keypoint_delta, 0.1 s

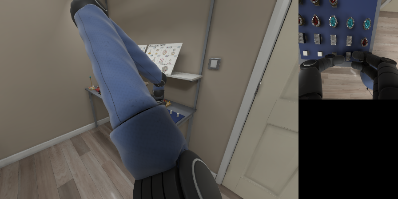R 75 504 727, 5 100 4, 72 -1 -70, 18, tips 0 -21 158, 15 20 160, -15 19 160. Base. Head -72 22. Camera 1284, 0 39 92, 100 0 0

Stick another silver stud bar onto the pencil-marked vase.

R500507499504499499498499505t500500500i500499500m500500500 B500500500 E500500
